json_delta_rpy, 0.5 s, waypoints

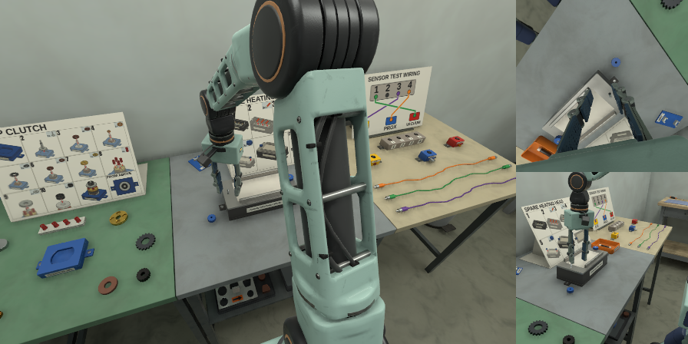R 510 46 127, 0 0 -100, 49 87 0, 44. Base. Camera -1 110 650, 71 -22 -67, -30 -95 0

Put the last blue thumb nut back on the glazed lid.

{"arm": {"position": {"x": -8.8, "y": 64.7, "z": -46.3}, "rotation": {"roll": 0.2, "pitch": -0.5, "yaw": 59.0}}, "base": {"forward": 0.1, "left": 0.0, "turn_left": 0.0}}
